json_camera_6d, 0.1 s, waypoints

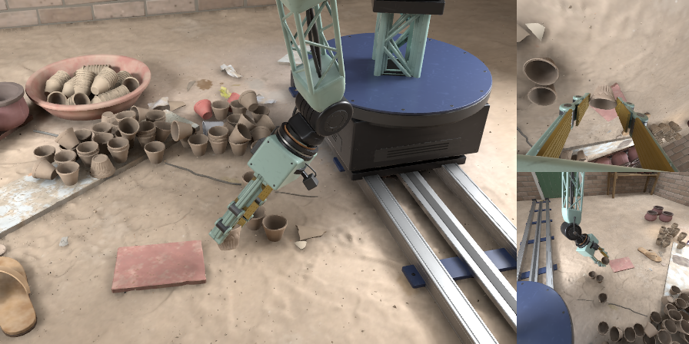R -63 118 1254, -56 72 42, -42 19 -89, 66. Base. Camera 920, 0 -82 -58
{"arm": {"position": [-0.063, 0.118, 1.254], "rotation": [0.716, 0.670, -0.197, -0.420, 0.189, -0.887], "gripper": 0.066}, "base": [0.000, 0.000, 0.000]}

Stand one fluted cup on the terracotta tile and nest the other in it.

{"arm": {"position": [-0.109, 0.124, 1.251], "rotation": [0.741, 0.659, 0.125, -0.164, 0.359, -0.919], "gripper": 0.060}, "base": [0.000, 0.000, 0.000]}
